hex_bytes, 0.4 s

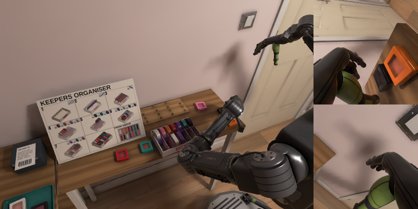R 541 544 910, 0 100 0, -54 0 84, 96, tips 15 -12 123, 21 106 124, 4 106 125, -13 107 122, -28 104 102. L 377 784 796, -28 73 63, -90 2 -43, 45, tips 15 -6 124, 15 -88 126, 7 -43 74, -10 -40 66, -21 -39 60. Base. Camera 1621, 0 69 73, 100 1 0

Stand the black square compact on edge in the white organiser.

8008008008008008000008008008008008008008008008008008008008008008007F97B68117FF7C885489B800800800800800800800800800800800800800800800800800800
